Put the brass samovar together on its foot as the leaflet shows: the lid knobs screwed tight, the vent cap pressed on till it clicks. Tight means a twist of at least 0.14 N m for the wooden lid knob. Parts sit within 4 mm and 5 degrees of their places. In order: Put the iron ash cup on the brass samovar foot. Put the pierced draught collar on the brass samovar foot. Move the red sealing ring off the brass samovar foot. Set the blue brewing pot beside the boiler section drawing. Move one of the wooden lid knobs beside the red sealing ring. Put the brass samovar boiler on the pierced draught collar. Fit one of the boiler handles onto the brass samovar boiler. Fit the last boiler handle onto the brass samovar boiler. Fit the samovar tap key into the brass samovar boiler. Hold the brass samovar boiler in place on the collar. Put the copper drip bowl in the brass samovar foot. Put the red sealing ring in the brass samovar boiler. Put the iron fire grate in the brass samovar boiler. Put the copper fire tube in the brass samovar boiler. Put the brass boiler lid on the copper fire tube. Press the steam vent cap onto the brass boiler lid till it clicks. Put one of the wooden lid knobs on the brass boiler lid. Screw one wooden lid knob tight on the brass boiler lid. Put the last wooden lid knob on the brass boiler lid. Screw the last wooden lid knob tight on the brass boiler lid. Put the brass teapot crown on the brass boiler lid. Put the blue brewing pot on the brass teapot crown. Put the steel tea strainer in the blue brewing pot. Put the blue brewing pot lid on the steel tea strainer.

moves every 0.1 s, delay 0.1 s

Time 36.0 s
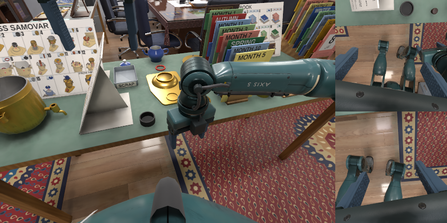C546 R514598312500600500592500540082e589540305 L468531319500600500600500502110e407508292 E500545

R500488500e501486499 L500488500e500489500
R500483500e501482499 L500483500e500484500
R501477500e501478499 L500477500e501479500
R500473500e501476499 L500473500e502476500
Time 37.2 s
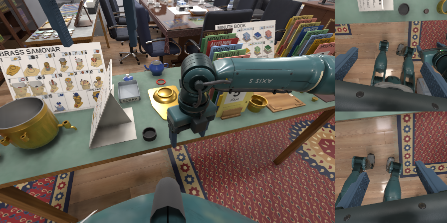C546 R515596312500600500592500540082e589539305 L468530319500600500600500502110e407508292 E500545

R500478500e501478500 L500478500e500478500
R500479500e501479500 L500478500e500478500
R500478500e500478500 L500478500e500478500
R500478500e500478500 L500479500e500479500
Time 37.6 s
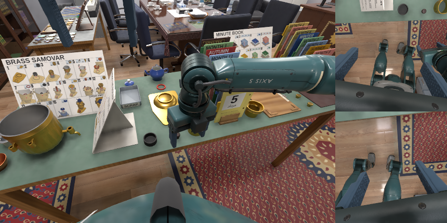C546 R515596312500600500592500540082e589539305 L468529319500600500600500502110e407508292 E500545

R500481500e500480500 L500481500e499480500
R500487500e500484500 L500487500e498483500
R500494500e500490500 L500494500e498490500
hold
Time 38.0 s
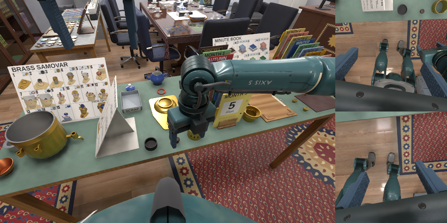C546 R515597312500600500592500540082e589539305 L468531319500600500600500502110e407508292 E500545

hold
hold
hold
L500499500
B505501505
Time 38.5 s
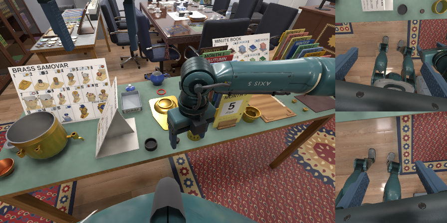C546 R515597312500600500592500540082e589538305 L468531319500600500600500502110e407508292 E500545

B517503519
B532506537
B545509551
B553511559
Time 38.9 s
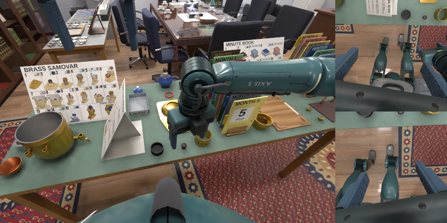C545 R515597312500600500592500540082e591539302 L468531319500600500600500502110e408508292 E500545

R499500501 B553512560
B547510553
B535507540
B519504523
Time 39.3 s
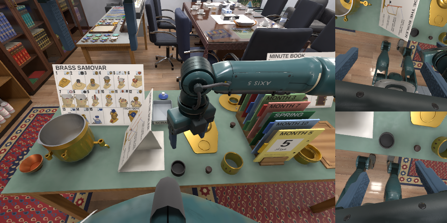C546 R515597312501600500592500540082e591538301 L468531319500600499600500502110e408507290 E500545

hold
hold
hold
hold
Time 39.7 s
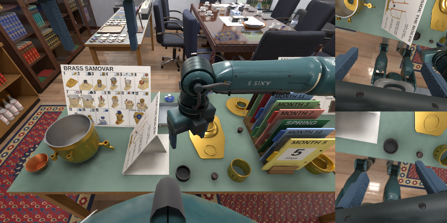C546 R515597312500600500592500540082e589538306 L468531319500600500600500502110e406508292 E500545

hold
hold
hold
hold
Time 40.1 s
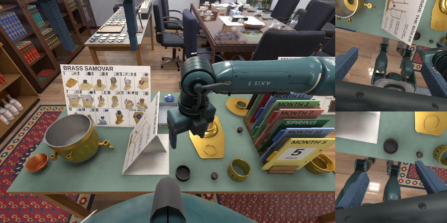C546 R515597312500600500592500540082e589538305 L468531319500600500600500502110e407507292 E500545

hold
R500505500
R500511500
R500521500
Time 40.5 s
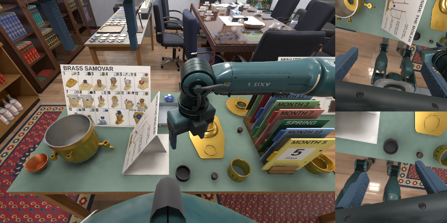C546 R515599312500600500592500540082e589539305 L468531319500600500600500502110e407507292 E500545

R500531501
R500540500
R500545500
R500547500
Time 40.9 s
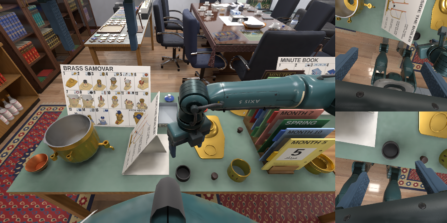C546 R515613312500600500592500540082e588545305 L468531319500600500600500502110e407507292 E500545

R501546501
R501541501
R501535500
R500525500
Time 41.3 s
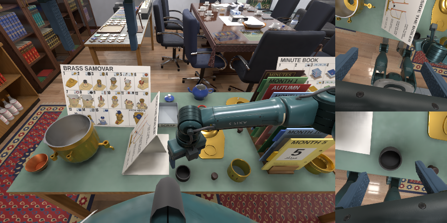C546 R515631312500600500592500540082e586556305 L468531319500600500600500502110e407507292 E500545

R500516500
R500507500
hold
hold
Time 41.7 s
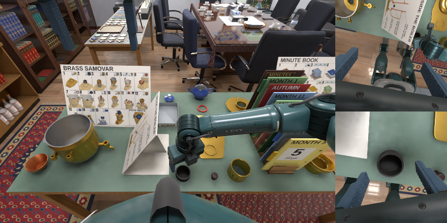C546 R515637312500600500592500540082e585560304 L468531319500600500600500502110e407507292 E500545

R500503499
R500508497
R500515495
R500520494
R500522496501500500500
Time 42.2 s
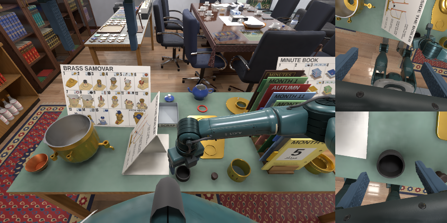C546 R515641311500600500592500540082e585561304 L468531319500600500600500502110e407507292 E500545

R500520499
R500515500
R500510500
hold
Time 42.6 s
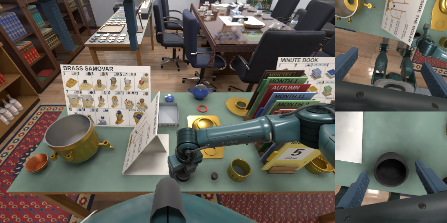C546 R515649310500600500592500540082e584566303 L468531319500600500600500502110e407507292 E500545

hold
hold
R500500500500500500460
R500500500500500500460
R500500500500500500460
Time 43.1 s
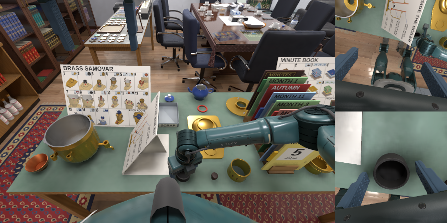C546 R515650310500600500592500540077e583567302 L468531319500600500600500502110e407507292 E500545

R500500500500500500460
R500500500500500500460
R500500500500500500460
R500500500500500500490
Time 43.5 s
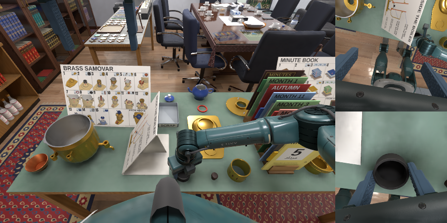C546 R515650310500600500592500540056e583567302 L468531319500600500600500502110e407507292 E500545

R500500500500500500490
R500498500500500500490
R500494500
R500487500
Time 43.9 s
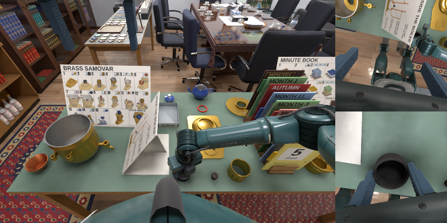C546 R515650310500600500592500540056e584566302 L468531319500600500600500502110e407507292 E500545

R500480500
R500475500
R500474500
R500478500
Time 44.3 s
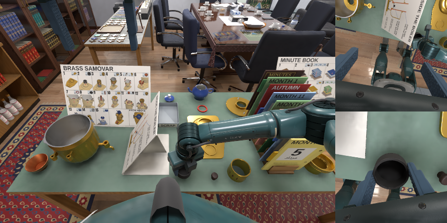C546 R515640310500600501592500540056e586561303 L468531319500600500600500502110e407507292 E500545

R500485500
R500491500
hold
R500499500
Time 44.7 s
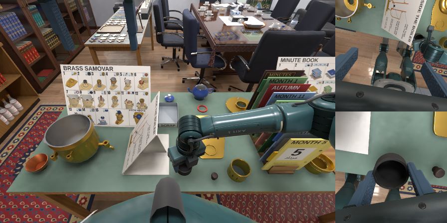C546 R515635310500600501592500540056e586559304 L468531319500600500600500502110e407507292 E500545

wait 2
R502500505500502500500
R506500512500505500500
R513500524500509500500
R519500534500513500500
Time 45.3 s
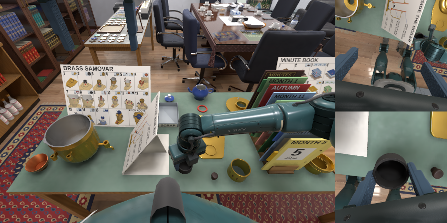C546 R516635312500600500593500537056e587559304 L468531319500600500600500502110e407507292 E500545

R522500541500515500500
R524500545500517500500
R525500547500518501500
R525499547501517501500
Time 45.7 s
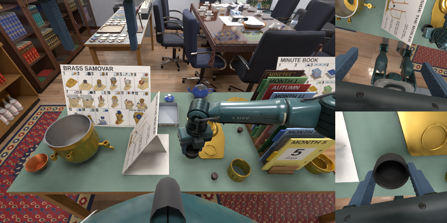C546 R526636332500600500599500513056e591558302 L468531319500600500600500502110e407507292 E500545

R525500546501517500500
R524500546501517500500
R524500545500517500500
R524500545500517500500
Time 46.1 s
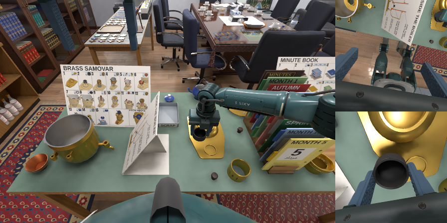C546 R535636349500600500600500491056e589558303 L468531319500600500600500502110e407507292 E500545

R522500543500516499500
R519500538501514499500
R513503524501509500500
R507507512501505500500
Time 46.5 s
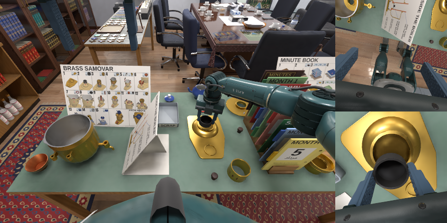C546 R545636369500600500594500466056e578559306 L468531319500600500600500502110e407507292 E500545

R502506504
hold
hold
hold
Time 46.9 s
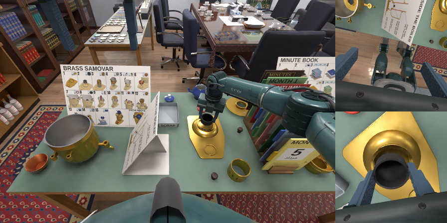C546 R546638371500600500593500463056e576560307 L468531319500600500600500502110e407507292 E500545

R500502499
R499504498
R500506498
R500506498
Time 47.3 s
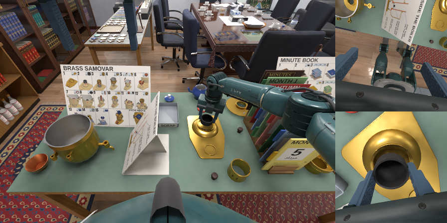C546 R546639371500600500593500463056e577561306 L468531319500600500600500502110e407507292 E500545

R500505499499500500500
R500505499
R500506500
R500508500
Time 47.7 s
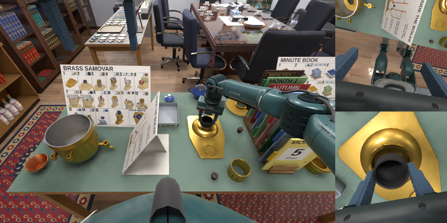C546 R546642370500600499593499463056e575563306 L468531319500600500600500502110e407507292 E500545

R500507500
R500505500
hold
hold
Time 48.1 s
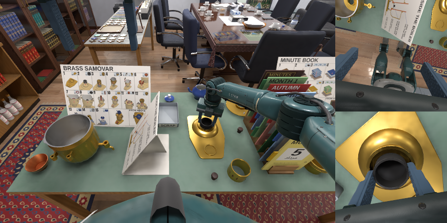C546 R546644370500600499593499463056e574564306 L468531319500600500600500502110e407507292 E500545

hold
R500501500500500500514
hold
hold
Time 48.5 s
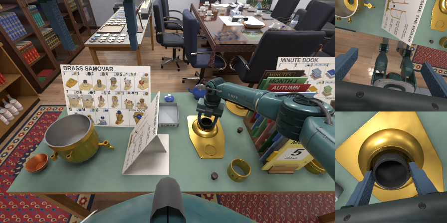C546 R546645370501600499593499463070e574564306 L468531319500600500600500502110e407507292 E500545

hold
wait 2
R500494500
R500487499500499500505
R503479492500498500500
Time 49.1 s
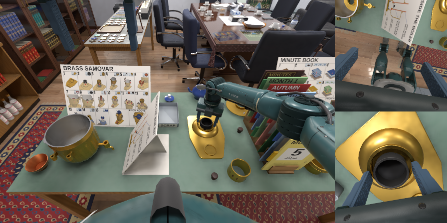C546 R546642370500600499593499464072e576562306 L468531319500600500600500502110e407507292 E500545

R507476483500497500505
R513483469500494500500
R517492457500492500504
R519498452499491500500
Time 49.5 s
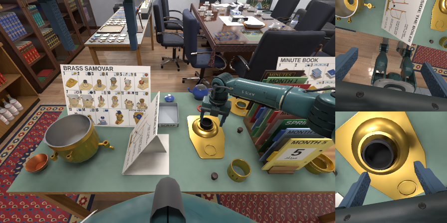C546 R550635360501600500595499470081e588558303 L468531319500600500600500502110e407507292 E500545

R519498452499490501505e543490474
R519498451499490500500
R519498451499490500505
R519498451499490500500
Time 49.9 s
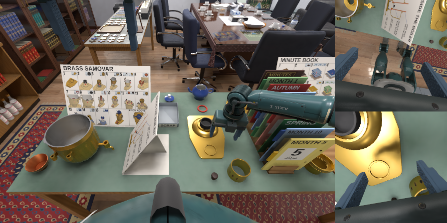C546 R558634340500600500599500484090e607554293 L468531319500600500600500502110e407507292 E500545

R519498452499491500504
R518498455500492500500
R516499460500492500500
R511499471499494500500
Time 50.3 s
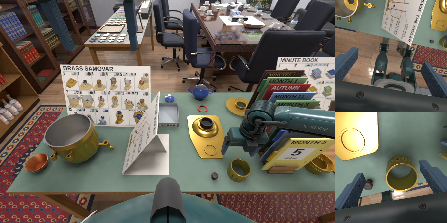C546 R566632320500600501600500497095e620552279 L468531319500600500600500502110e407507292 E500545

R506500483499496500500
R503500492
R501500498499500500504
hold
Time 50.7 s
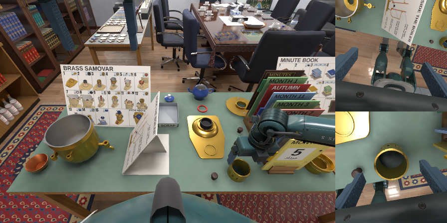C546 R568632313500600500600500502096e625551272 L468531319500600500600500502110e407507292 E500545

R500500501500500500497
R500500500
hold
hold
R500505499
